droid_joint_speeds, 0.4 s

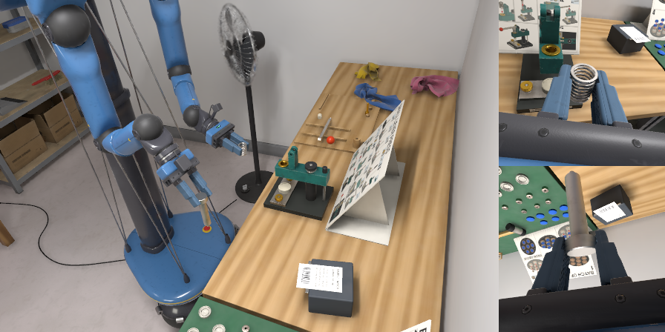R joints 20 -7 131 3 -81 -4, 490 -351 1053, 66 -18 -73, 26 97 0, 33. L joints -50 -17 107 -65 -38 -111, 450 -29 979, 93 -24 -27, -25 -97 0, 27. Torso joints 770. Base. Camera 964 -944 1717, -38 69 -61, 91 41 -10

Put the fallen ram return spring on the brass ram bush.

[0.01, 0.00, 0.00, 0.01, 0.00, -0.01, 1.00, -0.01, 0.00, 0.00, 0.00, -0.01, 0.00, 1.00, 0.000, 0.149, 0.068, -0.010]
